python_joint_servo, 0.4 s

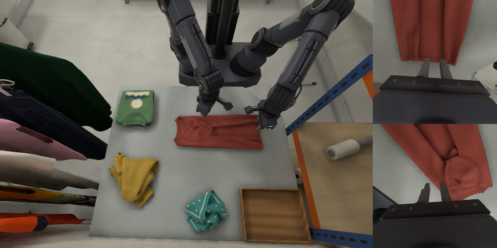R joints -34 27 -13 104 -15 58 -29, 416 -86 58, 0 0 -100, 86 -50 0, 25. L joints -8 30 8 97 -27 62 -60, 465 146 49, 0 0 -100, -100 -1 0, 26. Torso joints 385. Base. Camera 830 -150 817, -42 -3 -91, -3 100 -2
right.servo_j([-0.599, 0.476, -0.231, 1.817, -0.262, 1.008, -0.501])
right.gripper.move(0.025)
left.servo_j([-0.142, 0.515, 0.136, 1.694, -0.465, 1.084, -1.043])
left.gripper.move(0.026)
torso.move(0.385)
base.move(0.000, 0.000, 0.000)

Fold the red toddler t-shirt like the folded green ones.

right.servo_j([-0.588, 0.493, -0.218, 1.788, -0.263, 1.021, -0.544])
left.servo_j([-0.145, 0.504, 0.131, 1.706, -0.458, 1.074, -1.012])
